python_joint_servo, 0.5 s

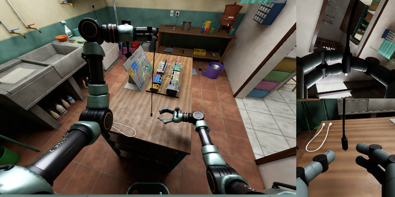R joints 13 8 72 84 -75 -2, 549 -88 112, 28 92 -26, 96 -29 0, 32, tips 0 -25 145, 12 24 146, -12 24 146. L joints 55 -7 90 72 -88 -104, 597 -37 598, 17 -98 -8, 92 19 -34, 8, tips 0 14 129, 12 -11 130, -12 -11 130. Torso joints 836. Base. Head 0 48. Camera 134 -1 746, 67 0 -74, 0 -100 0
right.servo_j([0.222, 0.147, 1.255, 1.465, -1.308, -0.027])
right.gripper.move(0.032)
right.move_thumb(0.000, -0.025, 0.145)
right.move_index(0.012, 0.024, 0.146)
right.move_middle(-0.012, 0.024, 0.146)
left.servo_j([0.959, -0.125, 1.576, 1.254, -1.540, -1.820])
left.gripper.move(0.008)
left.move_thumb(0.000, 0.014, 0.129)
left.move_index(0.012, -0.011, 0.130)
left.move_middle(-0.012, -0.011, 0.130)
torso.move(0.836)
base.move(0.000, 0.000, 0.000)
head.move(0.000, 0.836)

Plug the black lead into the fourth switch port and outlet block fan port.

right.servo_j([0.224, 0.062, 1.305, 1.304, -1.275, 0.044])
left.servo_j([0.958, -0.124, 1.578, 1.255, -1.540, -1.819])
left.gripper.move(0.000)
left.move_thumb(0.000, 0.003, 0.123)
left.move_index(0.012, 0.000, 0.124)
left.move_middle(-0.012, -0.001, 0.125)
